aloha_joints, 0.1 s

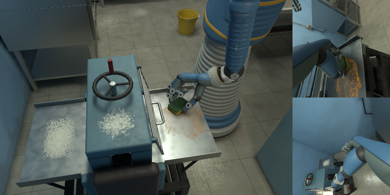R joints 142 10 11 84 50 -32 3, 831 -65 1386, -3 88 -47, 90 -17 -39, 154, tips 26 -17 196, 37 167 199, 7 168 200, -22 168 194. L joints 117 37 -24 119 -62 60 -50, 501 542 889, 48 27 -83, -56 83 -5, 53, tips 26 -34 198, 41 -113 200, 11 -113 200, -19 -65 104. Torso joints 419. Camera 778 1251 1753, -10 -66 -74, -99 16 -1
[2.041, 0.649, -0.427, 2.069, -1.085, 1.055, -0.872, 0.34, 0.026, -0.034, 0.198, 0.041, -0.113, 0.200, 0.011, -0.113, 0.200, -0.019, -0.065, 0.104, 2.470, 0.180, 0.194, 1.474, 0.875, -0.553, 0.050, 1.00, 0.026, -0.017, 0.196, 0.037, 0.167, 0.199, 0.007, 0.168, 0.200, -0.022, 0.168, 0.194, 0.419]

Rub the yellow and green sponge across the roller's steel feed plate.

[2.041, 0.672, -0.496, 2.009, -1.158, 1.060, -0.844, 0.25, 0.026, -0.038, 0.198, 0.041, -0.110, 0.199, 0.011, -0.112, 0.199, -0.019, -0.065, 0.104, 2.471, 0.178, 0.195, 1.475, 0.876, -0.550, 0.052, 1.00, 0.026, -0.017, 0.196, 0.037, 0.167, 0.199, 0.007, 0.168, 0.200, -0.022, 0.168, 0.194, 0.419]
